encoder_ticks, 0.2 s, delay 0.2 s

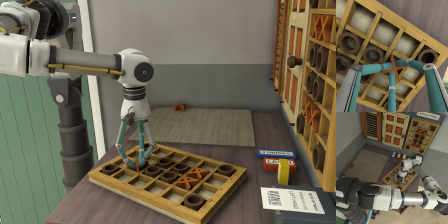R joints 65 81 -80 110 -98 78 58, 389 -373 41, -2 2 -100, -88 47 3, 7, tips 0 -3 198, 11 7 199, -11 6 199. Torso joints 442. Base. Camera 600 -1120 458, -15 93 -32, 99 14 -4
2783,2964,1143,3297,935,2933,2703,7,0,-3,198,11,7,199,-11,6,199,442,0,0,2048

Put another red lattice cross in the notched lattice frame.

2808,2958,1093,3287,929,2908,2704,14,0,11,192,-12,-5,189,14,-8,188,442,0,0,2048
